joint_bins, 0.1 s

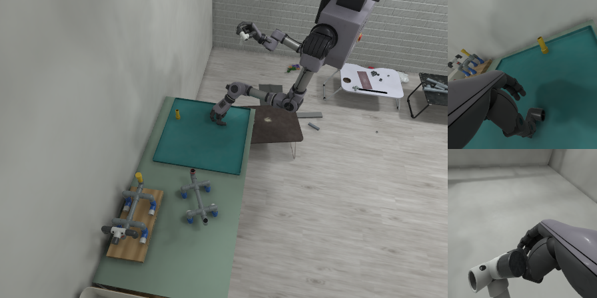R joints 1 -2 99 130 -26 -71, 568 -63 363, 64 76 4, 54 -49 69, 26, tips 13 28 123, 23 71 127, 5 66 127, -12 43 55, -28 40 51. L joints -1 2 84 -33 -68 70, 437 373 70, 0 0 -100, -48 -88 0, 56, tips 15 -11 125, 24 -82 125, 5 -82 125, -11 -40 66, -27 -38 59. Torso joints 586. Base. Camera -185 1386 1428, 28 -50 -82, -85 -53 3

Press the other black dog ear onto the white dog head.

128 128 128 128 128 128 28 128 127 128 128 128 128 128 128 128 128 128 128 128 128 128 129 128 120 126 134 132 130 128 126 128 128 130 128 128 130 128 128 128 128 128 128 128 128 128 128 128
